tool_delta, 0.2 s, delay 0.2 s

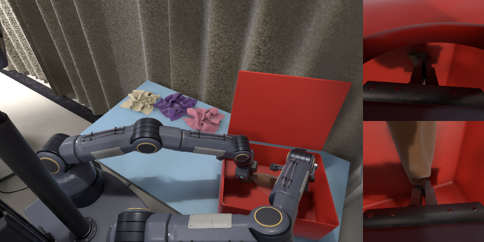R 471 832 455, 38 92 12, 22 -22 95, 6. L 273 833 502, 34 94 10, 35 -23 91, 6. Base. Camera 868, 0 72 70, 100 0 0

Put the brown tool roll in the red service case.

R502509506493500502498 L504510506494500502498
